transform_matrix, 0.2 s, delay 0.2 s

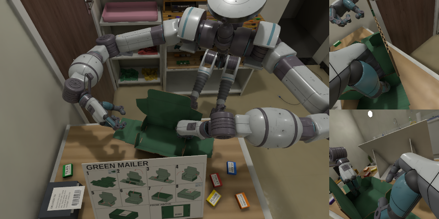R 735 -265 145, -42 73 -55, 80 58 16, 27, tips 24 25 133, 25 91 135, 9 55 93. L 652 -6 49, -15 -4 -99, -19 98 -1, 0, tips 22 -48 153, 25 -64 155, 9 -56 78. Base. Camera 1091 73 818, -56 -24 -79, -40 91 1
right matrix: -0.436 0.798 -0.417 0.735 0.369 0.581 0.726 -0.265 0.821 0.162 -0.547 0.145; gripper: 0.027; thumb: 0.024 0.025 0.133; index: 0.025 0.091 0.135; middle: 0.009 0.055 0.093
left matrix: -0.970 -0.190 -0.149 0.652 -0.187 0.982 -0.036 -0.006 0.153 -0.008 -0.988 0.049; gripper: 0.000; thumb: 0.022 -0.048 0.153; index: 0.025 -0.064 0.155; middle: 0.009 -0.056 0.078
base: 0.000 0.000 0.000

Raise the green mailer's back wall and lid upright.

right matrix: -0.209 0.941 -0.268 0.734 0.372 0.330 0.868 -0.281 0.904 0.082 -0.419 0.114; thumb: 0.025 0.025 0.133; index: 0.024 0.091 0.135
left matrix: -0.971 -0.188 -0.147 0.652 -0.185 0.982 -0.032 -0.006 0.150 -0.004 -0.989 0.046; thumb: 0.025 -0.077 0.141; index: 0.031 -0.036 0.140
